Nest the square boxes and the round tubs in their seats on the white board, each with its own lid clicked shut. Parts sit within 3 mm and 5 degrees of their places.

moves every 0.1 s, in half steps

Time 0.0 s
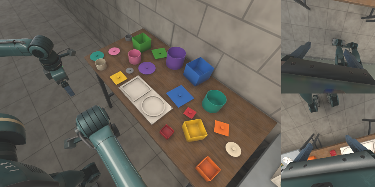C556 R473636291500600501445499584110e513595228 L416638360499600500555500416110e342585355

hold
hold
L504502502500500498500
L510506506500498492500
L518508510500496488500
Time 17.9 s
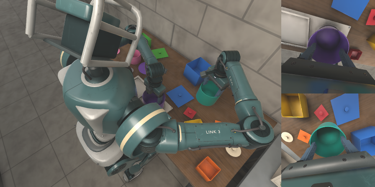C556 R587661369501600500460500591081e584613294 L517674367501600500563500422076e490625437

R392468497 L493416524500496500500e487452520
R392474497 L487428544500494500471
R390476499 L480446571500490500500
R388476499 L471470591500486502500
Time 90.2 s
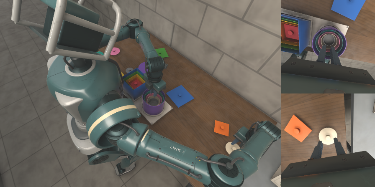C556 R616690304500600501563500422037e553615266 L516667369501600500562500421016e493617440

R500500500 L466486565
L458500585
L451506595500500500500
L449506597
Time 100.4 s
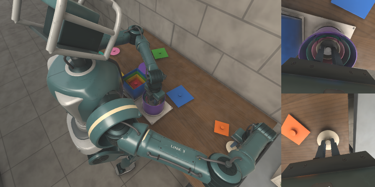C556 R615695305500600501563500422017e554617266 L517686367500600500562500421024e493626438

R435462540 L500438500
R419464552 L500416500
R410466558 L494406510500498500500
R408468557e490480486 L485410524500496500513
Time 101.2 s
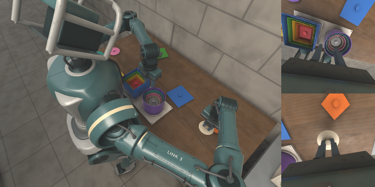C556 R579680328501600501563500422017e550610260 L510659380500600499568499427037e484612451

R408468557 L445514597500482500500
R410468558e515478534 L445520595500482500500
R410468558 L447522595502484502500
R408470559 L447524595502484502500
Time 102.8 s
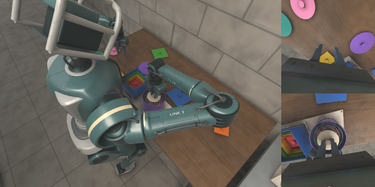C556 R517672368500600501563501422017e559600307 L465677461500600500595500468037e390614467

R500520500 L447522593500482500500
R500510500 L447522595500482500500e463496479
R500504500 L447524595502484500500e472500483
L449526591502484500500e482500488
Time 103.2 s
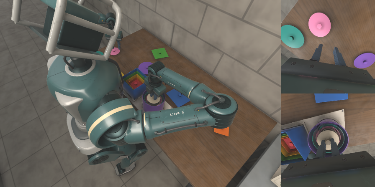C556 R517675368500600501563501422017e559602307 L454682481500600500598500480037e382613462

L456528575500486500500e492500496
L466530559500490500500
L483528534502494500500
L494524510
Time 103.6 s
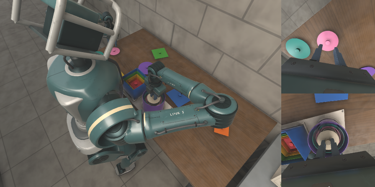C556 R517675368500600501563501422017e559602307 L447688494500600500599500488037e382613462

L500516500
L500510500
hold
hold
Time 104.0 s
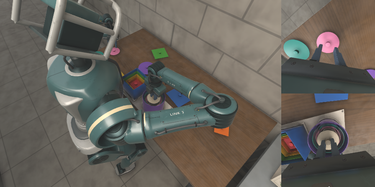C556 R517675368500600501563501422017e559602307 L447691494500600500599500488037e382613462

hold
R500510500 L500510500
R500520500 L500522500
R500524500 L500532500
R500518500 L500534500
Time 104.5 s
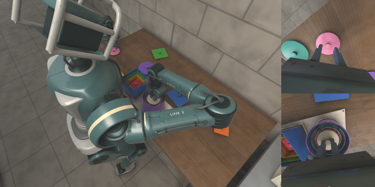C556 R517678368500600501563501422017e560604308 L447695494500600500599500488037e384613463

R500512500 L500528500
R500508500 L500518500500500500475
L502510500
L500506500
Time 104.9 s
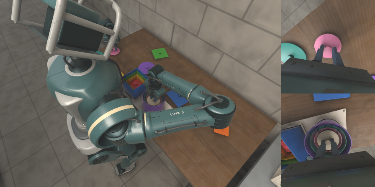C556 R517680368500600501563501422017e560605308 L447699494500600500599500488023e385614464

hold
hold
hold
R502502502
R502504502
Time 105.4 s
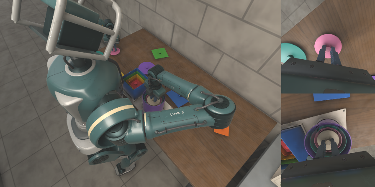C556 R518680368500600501563501422017e560605308 L447699494500600500599500488018e385614464

R500506500
R500508500e500496502
R500506500
R500504500500500500510
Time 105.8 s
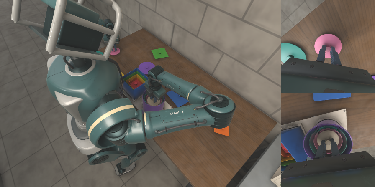C556 R518682368500600501563501422017e560605309 L447699494500600500599500488018e385614464

R498504500500500500507
hold
R500504500
R500506500
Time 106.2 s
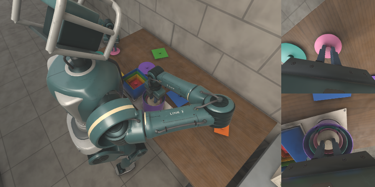C556 R517682368500600501563501422024e560605309 L447699494500600500599500488018e385614464

R500512500
R500518498
R500524498
R500530496
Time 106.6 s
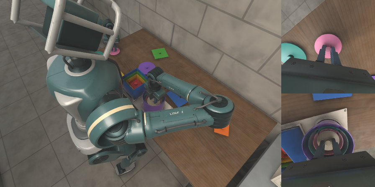C556 R517683368500600502563501422025e560606309 L447699494500600500599500488018e385613464

R500530496
hold
hold
R500514498 L502488500
R500498498 L502468498
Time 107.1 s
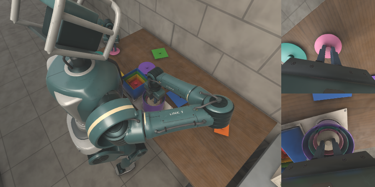C556 R517683368500600501563501422025e560606309 L447699494500600500599500488018e385613464

R500486500 L506438490500502500500
R500470500 L513416478500504500500
R500444500 L525412457500508500500
R502426498 L536424435498512500500
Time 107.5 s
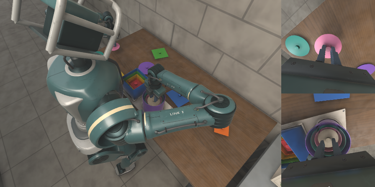C556 R517677368500600501563501422024e559603308 L449683489500600501599500485018e381612461

R512432496500498500500 L546444419498514500500
R524454491500496500513 L553460409500516500500
R551482481500492500500 L557472404500516500500
R575502472500488500500e502504432 L557480402498518500500
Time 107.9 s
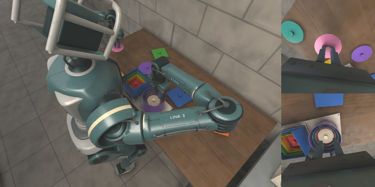C556 R523666366500600502565501424036e559598300 L460674471500600501597500474018e385613464

R591516467500486500500 L557484402498518500500
R597520463500484500500 L555484401500518500500
R599522463498484500500 L555484401500516500500
R601522461498482498500 L557484402498518500500e599510537
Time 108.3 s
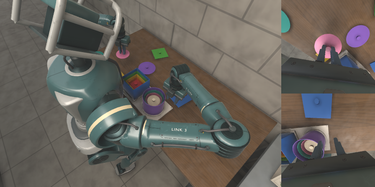C556 R543670358500600501573501432037e559602285 L471670449500600501592500462018e399616471

R599522463500482498500 L557484404498518500500e613502531
R599522463500484500500 L557482404500518500500
R599522463500484500500 L555484401500516500500
R601520461500484498500 L557484402498516500500
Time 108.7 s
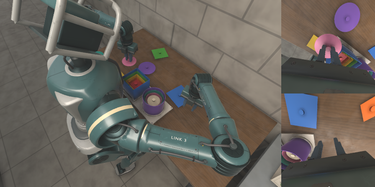C556 R564675350500600501581501441037e557606276 L483666429500600501587501450018e425616476

R601522461500482498500e496510486 L557482402498518500500
R601520463500482498500e498508492 L557482402498518500500
R599522463500484500500e500510498 L555484401500518498500
R599522463500484500500 L555484401498518498500
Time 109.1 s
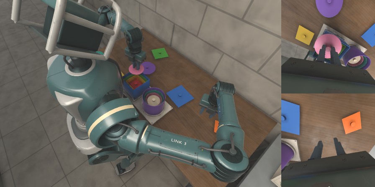C556 R586679341500600501587500451037e556609274 L495663408500600500579500439018e455615471

R599522463500482498500 L557482400498518500500
R597522465500484498500 L557482402498518500500e610480429
R581526470500486498500 L555486401500518500500
R561530480500490498500 L555492401500518498500
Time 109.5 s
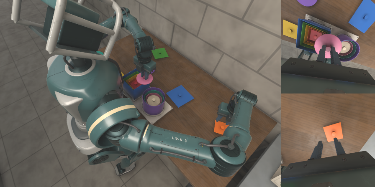C556 R606684334500600500592500462037e558612278 L506659386500600500571500429018e479612456

R532528489500494498500 L553506405498516498500
R512524496 L548522415498516498500
R500516500 L536542439500512500500
R500510502 L521554463500508500500
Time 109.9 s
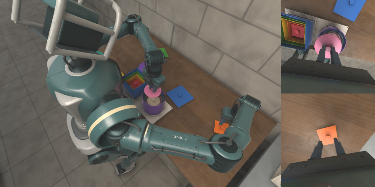C556 R610689332501600500593499464037e558615280 L516663369500600500563500422018e493614440

L508548484
L502534496
L502520502
L500512502
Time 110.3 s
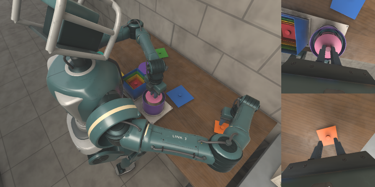C556 R610690332501600500593499464037e558615280 L517671367500600500562500421018e494618438

hold
hold
hold
R500510500 L500510500
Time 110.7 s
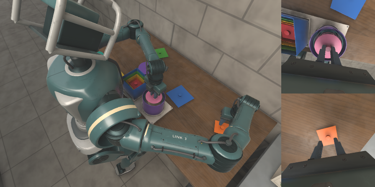C556 R610690332501600500593499464037e558615280 L517672367500600500562500421018e494618438

R500522500 L500520500
R500532500 L500524500
R500536500 L500520500
R500530500 L502512502
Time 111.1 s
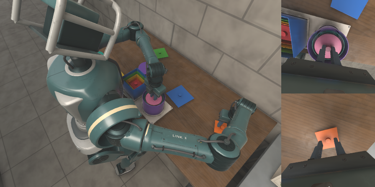C556 R610697332501600500593499464037e559618282 L517676367500600500562500421018e493620438

R500520500500500500475 L502506502
R500510500 L500504500
hold
R500502500
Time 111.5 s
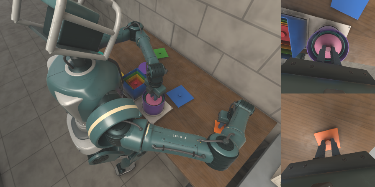C556 R610699332501600500593499464018e559619282 L517677367500600500562500421018e493621438

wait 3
R500500500500500500495
hold
hold
L500502500
L500504500
L500506500
